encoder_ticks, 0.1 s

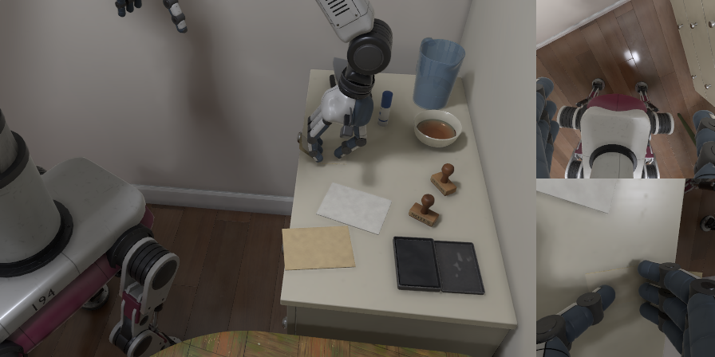R joints 100 9 -31 76 -120 47 -9, 483 -436 21, -12 18 -98, -52 82 22, 22, tips 0 -19 144, 23 20 146, 0 20 147, -23 20 146. L joints 112 6 58 101 101 58 -3, 459 -17 194, 0 0 -100, 0 -100 0, 126, tips 0 76 145, 23 -74 147, 0 -74 147, -23 -74 147. Torso joints 193. Camera -167 -784 694, 55 43 -72, 59 -80 -3
3181,2147,1693,2914,680,2583,1948,22,0,-19,144,23,20,146,0,20,147,-23,20,146,3328,2119,2709,3199,3202,2711,2017,126,0,76,145,23,-74,147,0,-74,147,-23,-74,147,193

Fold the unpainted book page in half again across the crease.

3180,2145,1697,2920,689,2566,1941,31,0,-29,147,23,20,147,0,20,147,-23,20,147,3328,2119,2710,3197,3203,2712,2016,126,0,76,145,23,-74,147,0,-74,147,-23,-74,147,193
